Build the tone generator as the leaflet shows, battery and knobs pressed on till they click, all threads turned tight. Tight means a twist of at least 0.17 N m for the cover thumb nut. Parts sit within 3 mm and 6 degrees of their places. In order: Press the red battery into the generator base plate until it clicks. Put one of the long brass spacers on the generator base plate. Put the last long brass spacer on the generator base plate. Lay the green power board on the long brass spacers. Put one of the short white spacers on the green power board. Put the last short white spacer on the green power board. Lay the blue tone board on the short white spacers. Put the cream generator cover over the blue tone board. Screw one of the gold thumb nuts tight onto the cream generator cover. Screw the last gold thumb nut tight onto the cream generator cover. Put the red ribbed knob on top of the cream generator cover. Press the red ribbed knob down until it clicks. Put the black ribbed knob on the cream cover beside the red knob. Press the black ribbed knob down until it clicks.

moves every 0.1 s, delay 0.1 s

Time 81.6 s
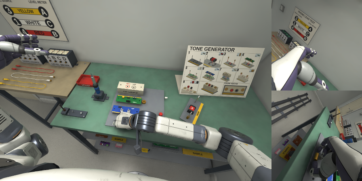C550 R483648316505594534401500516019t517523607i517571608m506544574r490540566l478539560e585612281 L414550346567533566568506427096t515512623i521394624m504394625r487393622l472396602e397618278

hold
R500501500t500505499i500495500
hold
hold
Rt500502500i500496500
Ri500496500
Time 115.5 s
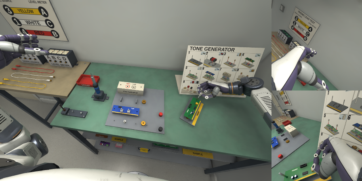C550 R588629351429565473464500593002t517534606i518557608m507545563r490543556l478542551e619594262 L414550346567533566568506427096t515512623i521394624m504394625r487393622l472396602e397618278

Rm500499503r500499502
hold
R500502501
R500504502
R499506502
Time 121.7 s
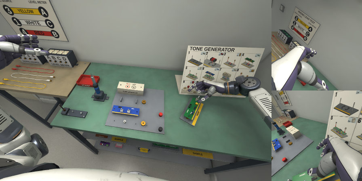C550 R577625348429566475467501595042t515507625i515586626m507543575r490540566l478539559e621594258 L414550346567533566568506427096t515512623i521394624m504394625r487393622l472396602e397618278

R448492481501506499500t500511500i500490500
R445492481501506499500t500509500i500488500
R445493481500506499500t500509500i500492500
R446495481500506499500t500504500i500493500
R446496481500505499500t500504500
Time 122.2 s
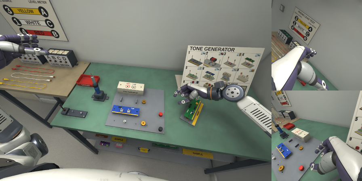C550 R550621339428568483478501597018t515524625i515570626m507543575r490540566l478539559e625593249 L414550346567533566568506427096t515512623i521394624m504394625r487393622l472396602e397618278

R446497482501505500500t500502499i500496499m500500499
R446499482500506499500t500508498i500492498m500500498r500500499l501501499
R446501481500506499500t500502500i499500500m499500500r500500501l501500500
R446501481500506499500
R446502482500506499500m500500501r500500501
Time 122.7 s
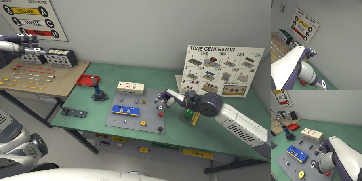C550 R522620329428569490487500599010t515529624i515564625m506543574r490540566l479539559e621599252 L414550346567533566568506427096t515512623i521394624m504394625r487393622l472396602e397618278

R447505482500506498500t500499500i500501500
R448509483501507498500
R454516485501507499500
R465524488
R478528492
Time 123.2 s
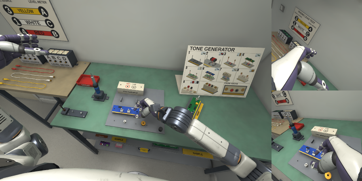C550 R496625321429570499498500600012t515527624i515566625m506543574r490540566l479539560e600618256 L414550346567533566568506427096t515512623i521394624m504394625r487393622l472396602e397618278

R490524496
R497517499
R500509500
hold
hold
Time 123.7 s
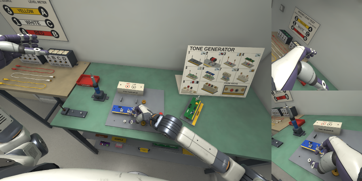C550 R491634319429570499498500600012t515527624i515566625m506543574r490540566l479539560e594624252 L414550346567533566568506427096t515512623i521394624m504394625r487393622l472396602e397618278

hold
R497503500
R494508501e495502502
R490513500e492504501
R488516501e489506499
R487516500e487507497
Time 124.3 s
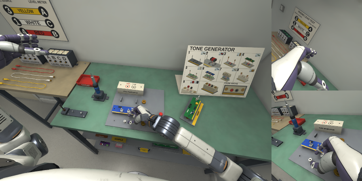C550 R489637320429571499498500600012t515527624i515566625m506543574r490540566l479539560e592625252 L414550346567533566568506427096t515512623i521394624m504394625r487393622l472396602e397618278

R489515500e489506497
R492511500e491504498
R494507500e494503499
hold
hold
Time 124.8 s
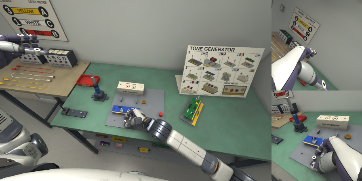C550 R484644320429571499498500600012t515527624i515566625m506543574r490540566l479539560e587627251 L414550346567533566568506427096t515512623i521394624m504394625r487393622l472396602e397618278

hold
Rt500505500i500495500
hold
Ri501494500
Rt500504500i501494500
Rt500504500i501495500
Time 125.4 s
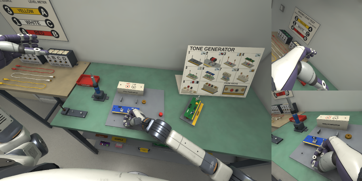C550 R484644320429571499498500600005t515532624i515561626m506543574r490540566l479539560e587627251 L414550346567533566568506427096t515512623i521394624m504394625r487393622l472396602e397618278

Rt500504500i501494500
Rt500502499i500497499
Rt500506498i501493497m500500498r500500498l500501499
Rt501510496i502489495m500500497r500500497l500500497
Rt501511496m500500497r500500497
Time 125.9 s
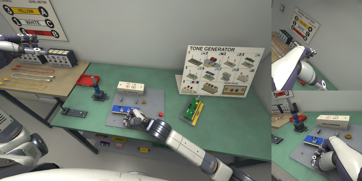C550 R484644320429571499498500600001t515533624i516556626m506543574r490540566l479539559e587627251 L414550346567533566568506427096t515512623i521394624m504394625r487393622l472396602e397618278

R500498500t501512497m500500497r500500497l501500497
R500494500m500500497r500500497
R500486500t501511497m500500497r500500497l501501498
R500476500m500500497r500500497l500500498
R504466501
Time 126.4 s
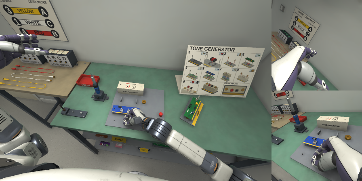C550 R484641320429570499498500600000t515535624i517556625m507544569r490540561l480540555e587627252 L414550346567533566568506427096t515512623i521394624m504394625r487393622l472396602e397618278

R512458501m500500497r500501497l500500498
R525458501500501499500e520484514
R538465502500502499500m500500497l500501498e532480505
R549477503500503500500m500501498r499501499e541477493
R554489503499503500500e547476481
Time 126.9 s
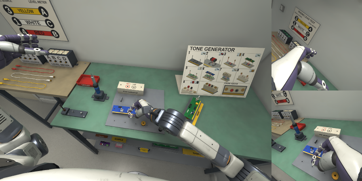C550 R494622320430571500500499600000t515535624i517556625m507544565r491541557l479540552e595621257 L414550346567533566568506427096t515512623i521394624m504394625r487393622l472396602e398618278

R557495504500504500500e548471474
R557499504500503500500m500501499r500501499l500501499
R557501503500503500500
R557503503500503500500
R557504503500503500500
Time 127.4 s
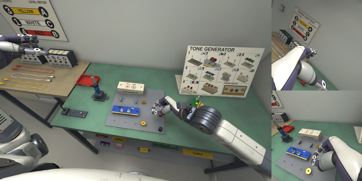C550 R522619322430571504506500600001t515535624i517556625m507545563r490542556l478541551e618606244 L414550346567533566568506427096t515512623i521394624m504394625r487393622l472396602e397618278

R557506504500504500500
R557507504500504500500
R556507504500503500500
R554507503500503500500
R548508503500503500500
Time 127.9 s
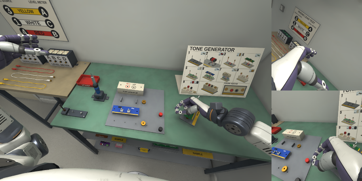C550 R552622324430571509512500599001t515535624i517556625m507546563r490542556l478541551e633583229 L414550346567533566568506427096t515512623i521394624m504394625r487393622l472396602e397618278

R539507502500502500500
R529505502500502500500t502511497r500501500
R518502501
hold
R501500500
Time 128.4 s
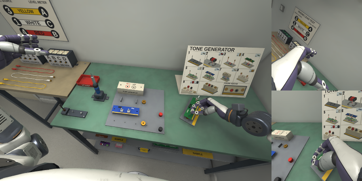C550 R570625325431571512516499599001t516535624i517556625m507546563r490543556l478541551e636569224 L414550346567533566568506427096t515512623i521394624m504394625r487393622l472396602e397618278

hold
hold
R500503501499500500500
R500505502
R500506501
R500505501
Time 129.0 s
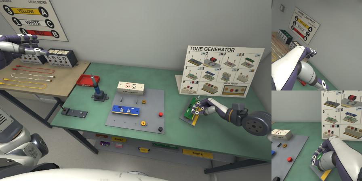C550 R571626325431571511516500599001t516535624i517556625m507546563r490543556l478541551e636570225 L414550346567533566568506427096t515512623i521394624m504394625r487393622l472396602e397618278

R500506500
R500506500
R500505500
R500502500
hold
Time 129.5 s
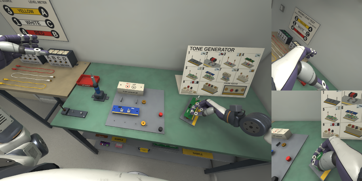C550 R571629325431571511516500599001t516535624i517556625m507546563r490543556l478541551e636572225 L414550346567533566568506427096t515512623i521394624m504394625r487393622l472396602e397618278

hold
R500504500
R500508500
R500513500
R500516500
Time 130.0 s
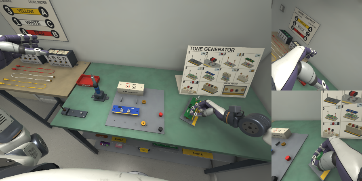C550 R571630325431571511516500599001t516535624i517556625m507546563r490543556l478541551e636573225 L414550346567533566568506427096t515512623i521394624m504394625r487393622l472396602e397618278

R500516500
R500514500
R500510500
R500507500
hold
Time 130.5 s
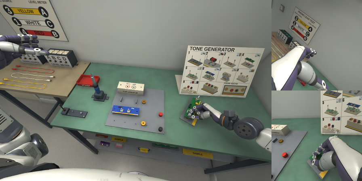C550 R571637325430571511516500599001t516535624i517556625m507546563r490543556l478541551e635577226 L414550346567533566568506427096t515512623i521394624m504394625r487393622l472396602e397618278

hold
Rt501512496i501491497
hold
hold
hold
Rt500506498i500495498
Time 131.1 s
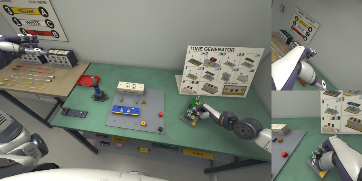C550 R571638325431571511516500599002t516535624i516557625m507546563r490543556l478541551e635578226 L414550346567533566568506427096t515512623i521394624m504394625r487393622l472396602e397618278

Rt500499500i500499500
Rt500498500i500502500
Rt500496500i500504500
Rt500490500i500512500m500500502r500499502l500499501
Rt499479500i499523500m500498506r500500504l500499503
Rt499477500i499525500m500499504r500498506l501498506
Rt499484500i499519499m500499508r500499503l500500504
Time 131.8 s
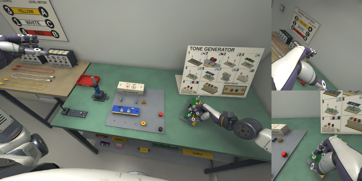C550 R571638325431571511516500599027t516518625i516575626m507544567r490542559l478540553e634578226 L414550346567533566568506427096t515512623i521394624m504394625r487393622l472396602e397618278

Ri500508500r500500502l500500502
Rm500500505r500500502l500500502
Ri500499500
Rr500500502
R500499500r500500502l500500502
R500497500
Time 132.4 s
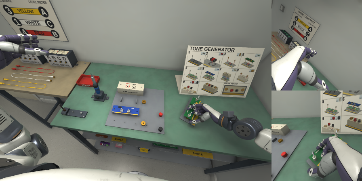C550 R571638325431571511516500599044t515507625i515587625m507544574r490541564l478540558e634578226 L414550346567533566568506427096t515512623i521394624m504394625r487393622l472396602e397618278

R499489500r500499501
R498479500r500499501l501500501
R490471501500498499500
R478468503500495498500
R467473505501487496500
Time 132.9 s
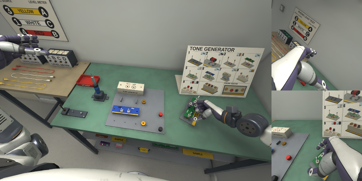C550 R568629326431572510514500599044t515507625i515587625m507544574r490540566l479539560e635574226 L414550346567533566568507427096t515512623i521394624m504394625r487393622l472396602e397618278

R461482507502477493500
R454489508503471491500
R448493509503469490500e481532552
R442496508503469490500e475529560
R440498508502470490500
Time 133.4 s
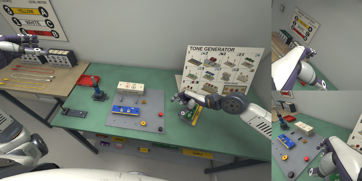C550 R545622328443581484470498595044t515507625i515587625m507544574r490540566l479539560e630587243 L414550346567533566569507427096t515512623i521394624m504394625r487393622l472396602e397618278

R441500507503471491500
R441501507505471492500
R442503506507471494500
R442504506508472495500
R441505506508471495500
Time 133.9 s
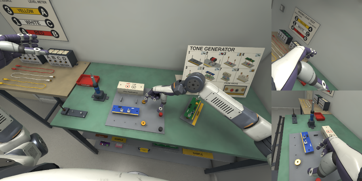C550 R515622331469590468425498566044t515507625i515587625m507544574r490540566l479539560e610596274 L414550346567533566569506427096t515512623i521394624m504394625r487393622l472396602e397618278

R442506506509472495500
R445507505509473496500
R451506504508476496500
R460505503506480497500
R471504502504485498500
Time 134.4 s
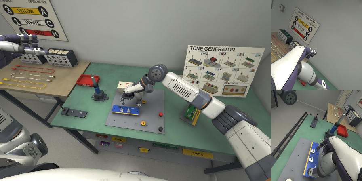C550 R488626334492596472403499524044t515507625i515587625m507544574r490540566l479539560e583596295 L414550346567533566569506427096t515512623i521394624m504394625r487393622l472396602e397618278

R483503501503491499500
R493501501
hold
hold
hold
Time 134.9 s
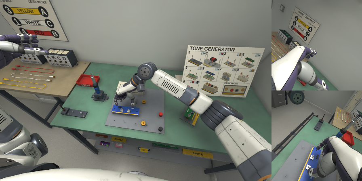C550 R482627335496597475401500513044t515507625i515587625m507544574r490540566l479539560e573594300 L414550346567533566568506427096t515512623i521394624m504394625r487393622l472396602e397618278

R500505500
R501511500
R502518500e501504497
R501521500
R500521500
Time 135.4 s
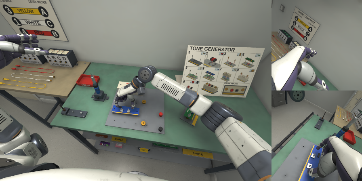C550 R483632335496597475401500513044t515507625i515587625m507544574r490540566l479539560e574596299 L414550346567533566568506427096t515512623i521394624m504394625r487393622l472396602e397618278

R500519500
R500513500
R500509500
R500505500
hold
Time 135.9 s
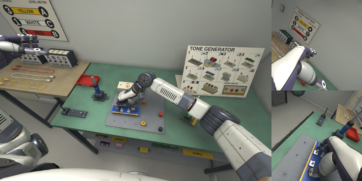C550 R483640335496597474401500513044t515507625i515587625m507544574r490540566l479539560e573599297 L414550346567533566568506427096t515512623i521394624m504394625r487393622l472396602e397618278

hold
Rt500504500i500494500
hold
Ri500494500
Rt500504500i500495500
Ri500499500
Rt500504500
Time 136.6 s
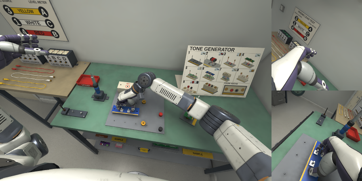C550 R483640335497597475401500513038t516509624i515580625m507544574r490540566l479539560e573599297 L414550346567533566568506427096t515512623i521394624m504394625r487393622l472396602e397618278

Rt499504500i500501500
Rt499504500
Rt499505500
hold
Rt500504500i500494500l500500499
Rt500510499i501487499m500500497r500500497l500500497
R500500500t501515498i502483498
R500496500t501515498m500500497r500500497l501500497
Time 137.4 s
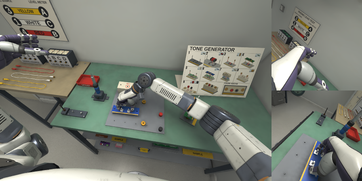C550 R483640335497597475401500513034t515513625i515580625m507544572r490540564l479540558e573599297 L414550346567533566568506427096t515512623i521394624m504394625r487393622l472396602e397618278

R502492500t500517498i501483498m500500497r500500497l501501498
R509486500m500500497l501501498
R519483501500499500500t501517498m500500497r500500497l500500498
R527484501500494500500
R532487501500488500500m500500497r500500497l500500498
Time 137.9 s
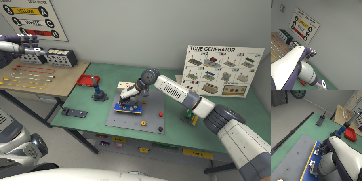C550 R488634335497597475401500512033t515514625i515579626m507544567r491540560l479540554e576597297 L414550346567533566568506427096t515512623i521394624m504394625r487393622l472396602e397618278

R540487502500483500500
R547486502499482500500m500500497r499501498l500501498
R552486502499482500500
R554486502500482500500
R554487502500483499500m500501499r500501499l500501499e521484498
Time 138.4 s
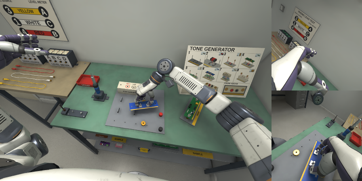C550 R511627336504597475402499483033t515514625i515579626m507544564r490541557l479541552e586592297 L414550346567533566568506427096t515512623i521394624m504394625r487393622l472396602e397618278

R555487502499483499500e520483498
R555489502499482499500e518484498
R555491502500482500500r500502499e517484498
R556493502500482500500e519477498
R556493502499482499500e520468499
